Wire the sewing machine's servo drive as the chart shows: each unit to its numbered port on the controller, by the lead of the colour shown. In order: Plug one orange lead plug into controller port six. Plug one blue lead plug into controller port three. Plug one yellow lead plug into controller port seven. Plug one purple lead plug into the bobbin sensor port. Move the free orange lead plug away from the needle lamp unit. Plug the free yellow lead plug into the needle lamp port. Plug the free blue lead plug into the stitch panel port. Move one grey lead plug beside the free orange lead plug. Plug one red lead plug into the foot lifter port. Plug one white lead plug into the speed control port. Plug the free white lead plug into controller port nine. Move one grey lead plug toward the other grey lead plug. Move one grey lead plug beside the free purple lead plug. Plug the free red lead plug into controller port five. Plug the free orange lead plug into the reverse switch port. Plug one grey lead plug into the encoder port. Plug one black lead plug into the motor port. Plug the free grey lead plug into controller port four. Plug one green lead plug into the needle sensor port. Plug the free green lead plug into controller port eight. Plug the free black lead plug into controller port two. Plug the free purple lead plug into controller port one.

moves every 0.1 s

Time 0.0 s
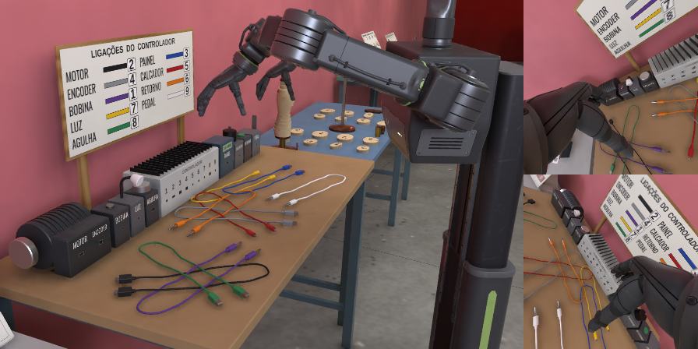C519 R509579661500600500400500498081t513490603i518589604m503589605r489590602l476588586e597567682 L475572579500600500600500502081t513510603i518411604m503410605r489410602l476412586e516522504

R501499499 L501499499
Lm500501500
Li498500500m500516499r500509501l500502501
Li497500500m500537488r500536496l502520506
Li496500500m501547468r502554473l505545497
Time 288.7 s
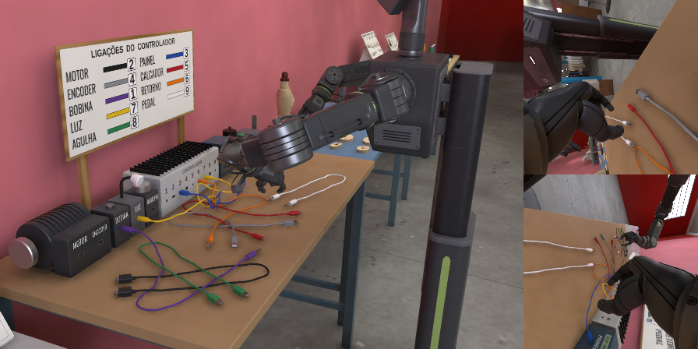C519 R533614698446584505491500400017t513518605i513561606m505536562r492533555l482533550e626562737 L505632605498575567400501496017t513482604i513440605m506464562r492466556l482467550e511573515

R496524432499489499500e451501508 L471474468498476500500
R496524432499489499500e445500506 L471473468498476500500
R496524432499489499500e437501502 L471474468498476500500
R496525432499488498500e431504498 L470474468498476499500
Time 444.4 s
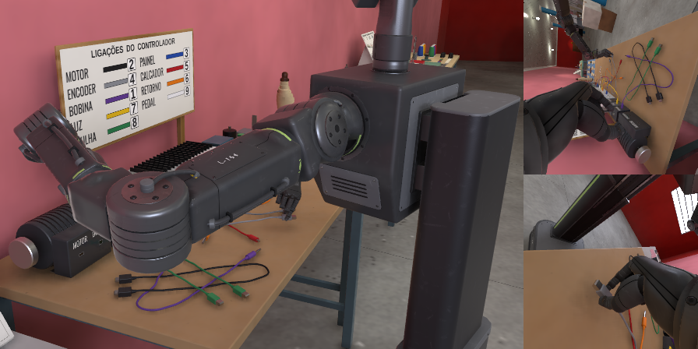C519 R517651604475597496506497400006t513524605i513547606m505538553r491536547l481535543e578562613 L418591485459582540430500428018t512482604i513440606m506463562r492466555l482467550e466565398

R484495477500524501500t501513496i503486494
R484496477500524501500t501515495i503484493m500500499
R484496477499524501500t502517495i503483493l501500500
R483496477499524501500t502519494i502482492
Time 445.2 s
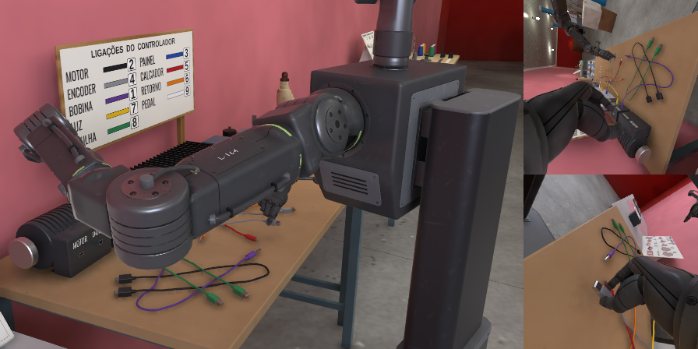C519 R505648589477597510453498412005t511524605i514546606m505538553r491536547l482535543e578557613 L418591485459582540430500428018t512482604i513440606m506463562r492466555l482467550e467563398

R481498478500524501500t503518494i503483492
R480499479499524501500t503519493i503481491
R480500482499523501500e461485493
R482501484500522501500e468491493
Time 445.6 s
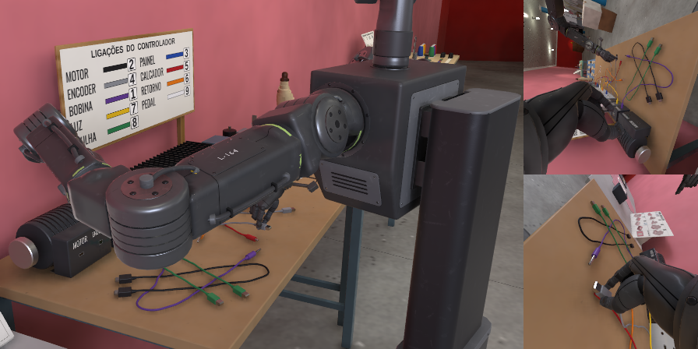C519 R499648583479597515433497426005t511524604i516546606m505538553r491536547l482535543e567550612 L417591485459582540430500428018t512482604i513440606m506463562r492466555l482467550e466563398

R483502485501522500500t504519494e471499492
R482501484501522499500e473503492
R481502483501523499500t505516495i501484493e473508491
R480501482501523500500t505515496i500486494e475511491
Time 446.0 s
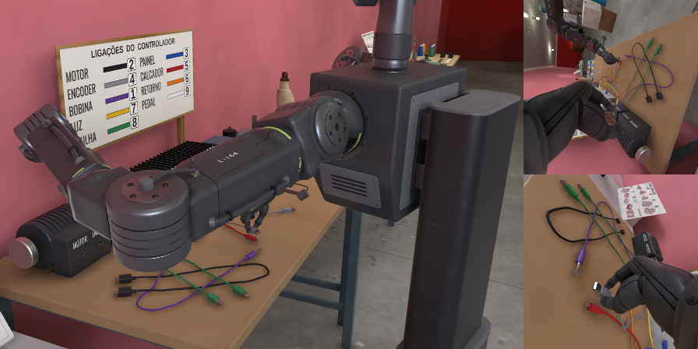C519 R492649577484597520415497448005t511524604i514546606m505538553r491536547l482535543e557550609 L417591485459582540430500428018t512482604i513440606m506463562r492466555l482467550e466564398

R480502481500524500500t504513496i501488495e478518491
R479502481500524500500t502515496i502486495e480521491
R479502481500524500500t501517495i503484494e481525490
R479501482500524501500t501518494i503482492e481528488
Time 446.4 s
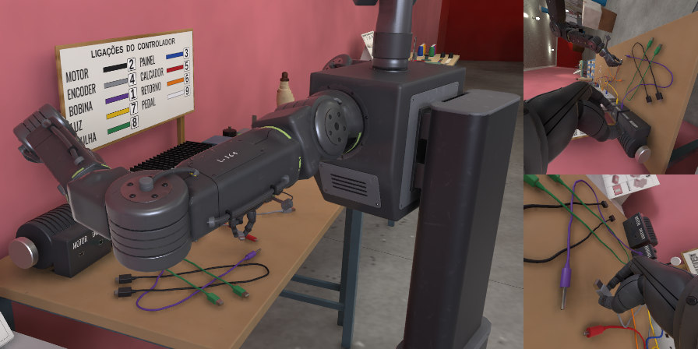C519 R484650571491597524404498473005t513524604i513546606m505538553r491536547l482535543e550556606 L417591485459582540430500428018t512482604i513440606m506463562r492466555l482467550e466564398

R480501482500524501500t501519494i504480491e480528486
R480501482500524501500e477526483
R480502481500524500500i502481491e473524479
R480504482500523500500t503517495i503484493e471521476
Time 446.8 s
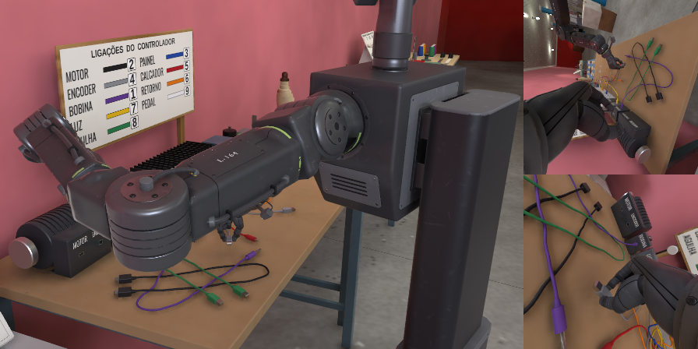C519 R477650566498597526400497501005t512524604i514546606m505538553r491536547l482535543e543564601 L417591485459582540430500428018t512482604i513440606m506463562r492466555l482467550e466564398

R482509483500521500500t503518494i503482492e472520475
R484515485501519501500t503519494
R488517488501515501500
R493515492
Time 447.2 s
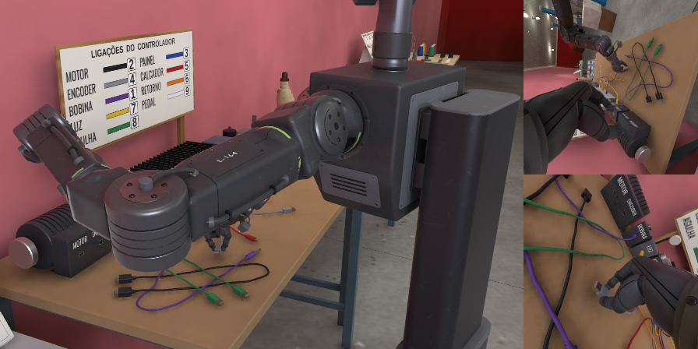C519 R472654560504597526403498523005t512524604i515546606m505538553r491536547l482535543e535571593 L417591485459582540430500428018t512482604i513440606m506463562r492466555l482467550e466564398

R497510496500505500500
Rt503516495i501483493
Rt503511497i500489495l500500499
R501500500500500501500t504509498i500491497
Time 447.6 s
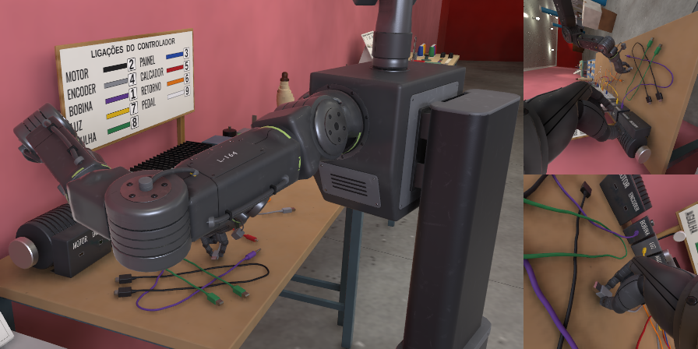C519 R471657559505597526404498528005t511524604i514546606m505538553r491536547l482535543e533574590 L417591485459582540430500428018t512482604i513440606m506463562r492466555l482467550e466564398

hold
Rt503509498m500500501l500500501
Rt502510498
hold
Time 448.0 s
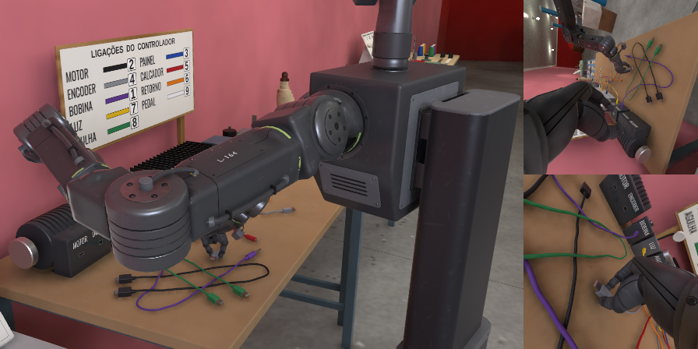C519 R471657559504597526404497527006t513524605i514546606m505538553r491536547l481535543e534574591 L417591485459582540430500428018t512482604i513440606m506463562r492466555l482467550e466564398

Rt502509498
Rt501504499i500495499
Rt500499500i500500499
Ri500501500
Rt500498500i500502500
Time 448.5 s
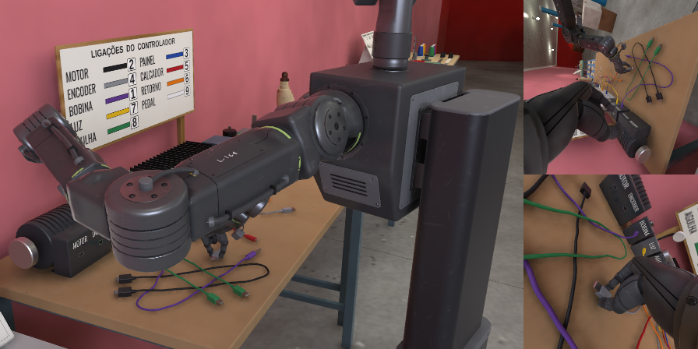C519 R471657559504597526404497527008t512521605i514546606m505538553r491536547l481535543e534574591 L417591485459582540430500428018t512482604i513440606m506463562r492466555l482467550e466564398

Rt501498500i500504500
Rt501497500i500506500
Rt501492499i499517498m500499503r500498502l500500501
Rt501491499i499518497m500500505r500498505l501498503
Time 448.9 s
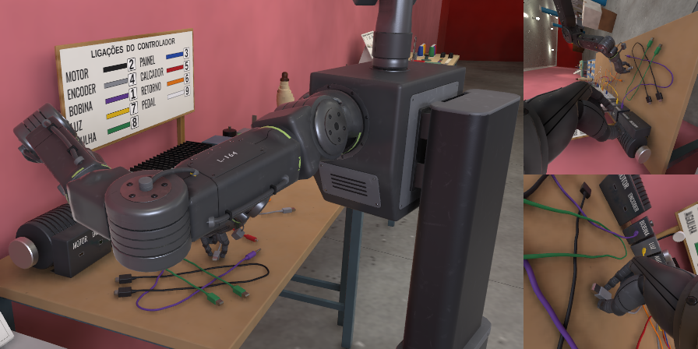C519 R471657559504597526404497527016t513517605i514553607m505537555r491535548l481535544e534574591 L417591485459582540430500428018t512482604i513440606m506463562r492466555l482467550e466564398

Rt500493499i498513497m500500505r500500504l500499503
Rt500501500i499504499m500500505r501500503l501498504
R501496500i500498501m500499504l501499503
R500490499t500504500i500497501r500500502
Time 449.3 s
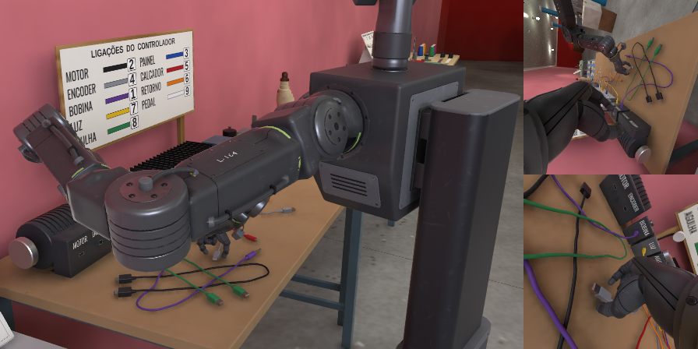C519 R471657559504597526404497527021t513515604i513561605m505536561r492534552l482533548e534574591 L417591485459582540430500428018t512482604i513440606m506463562r492466555l482467550e466564398

R499479496t500503501m500500502r500500502
R497466490t500503500l500500502e493480501
R498459486500498499500t500503500r500500502
R499457485500495499500l500500501
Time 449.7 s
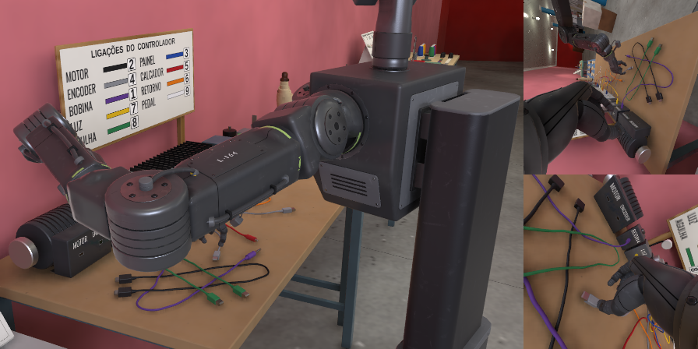C519 R469646556504597526404497526018t513518604i513560605m505536562r492534554l482533550e532569591 L417591485459582540430500428018t512482604i513440606m506463562r492466555l482467550e466564398

R505466492500490499500
R511477503500484500500r500499501
R517487513500480500500
R520493518500477500500e528481524
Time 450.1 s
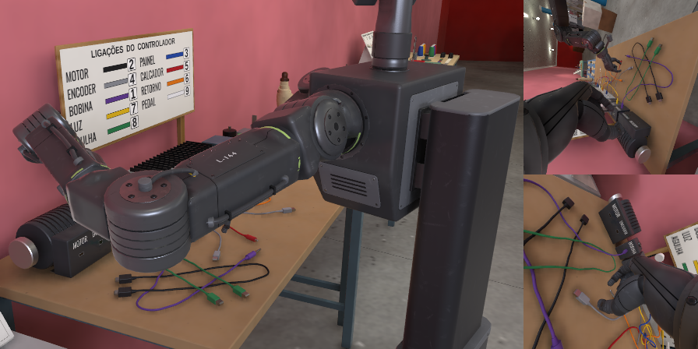C519 R472639557500596526400497509017t513519604i513560605m505536562r492534556l482533550e536562596 L417591485459582540430500428018t512482604i513440606m506463562r492466555l482467550e466564398

R521494519500476500500e529478523
R521495519500476499500e531479522
R521495519499476499500e531481519
R521495519499476499500e531481517
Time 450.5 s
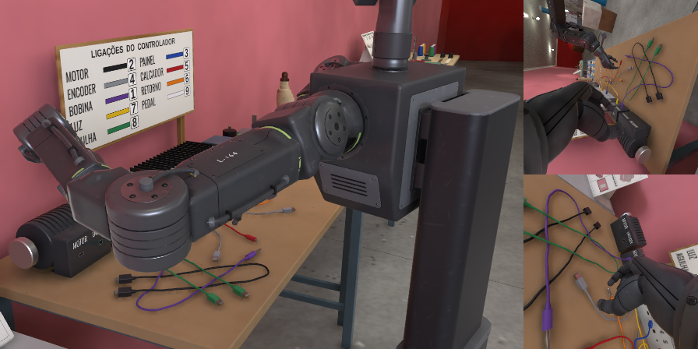C519 R479637563493596525402498481017t513519604i512560605m505536562r492533556l482533550e546555604 L417591485459582540430500428018t512482604i513440606m506463562r492466555l482467550e466564398

R521495520499476500500e532482516
R521495520500476500500e533485514
R522497521500476500500e532487512
R523500521500476500500e530488510
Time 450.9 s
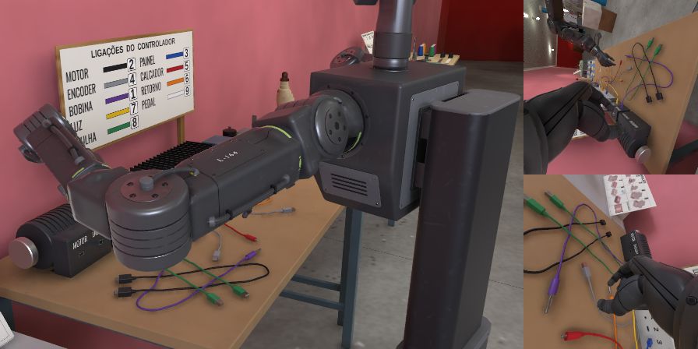C519 R485636570487596523411498455017t513519604i512560605m505536562r492533556l482533550e557550609 L417591485459582540430500428018t512482604i513440606m506463562r492466555l482467550e466564398

R525508524500477500500e524490507
R529520528499479500500
R528526528500482500500
R525526524500487499500
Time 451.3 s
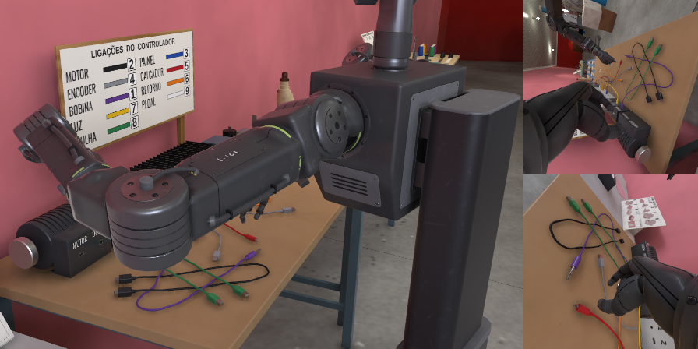C519 R493642578481596519424498435017t513519604i512560605m505536562r492533556l482533550e565548611 L417591485459582540430500428018t512482604i513440606m506463562r492466555l482467550e466564398

R517518517500491499500
R511511510
hold
R503503502500499500500
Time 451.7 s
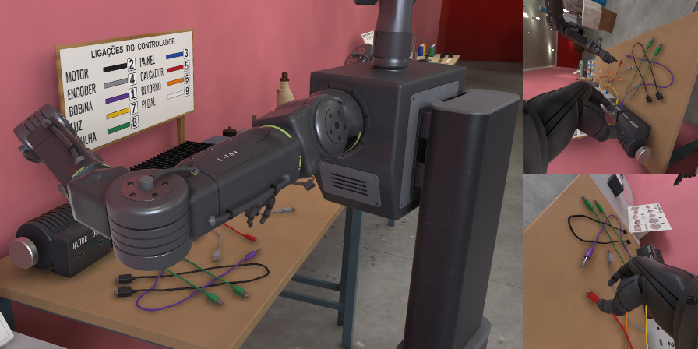C519 R497646582481597517428498431017t513519604i512560605m505536562r492533556l482533550e566549612 L417591485459582540430500428018t512482604i513440606m506463562r492466555l482467550e466564398

hold
hold
hold
R501500500
R500506501500499500500
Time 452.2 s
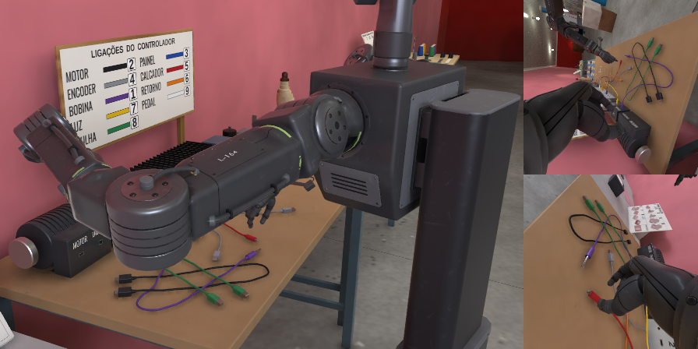C519 R497646582481597517428498430017t513519604i512560605m505536562r492533556l482533550e566549612 L417591485459582540430500428018t512482604i513440606m506463562r492466555l482467550e466564398

R498513502500497500500
R496519503500495500500
R495522504500495500500
R495522504500495501500
